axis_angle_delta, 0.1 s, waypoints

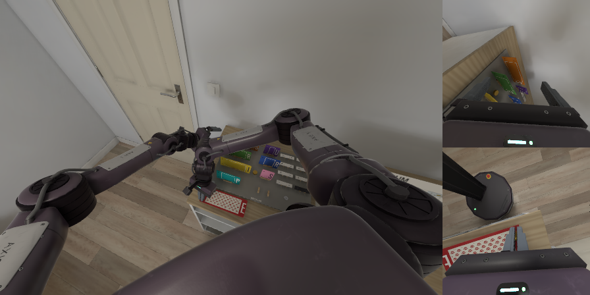R 384 -58 68, -14 21 -97, 86 51 -1, 4. L 597 -218 184, 23 -80 -55, 5 -56 83, 110. Base. Head -26 52. Camera 126 -34 752, 56 -27 -79, -44 -90 0

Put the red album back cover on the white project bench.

right position: 0.5 1.6 -2.6; rotation: -0.06 -0.48 -0.87 0.7; gripper: 0.0
left position: -0.1 -0.1 0.0; rotation: -0.33 0.64 0.69 0.6
base: 0.0 0.0 0.0
head: 0.4 0.0
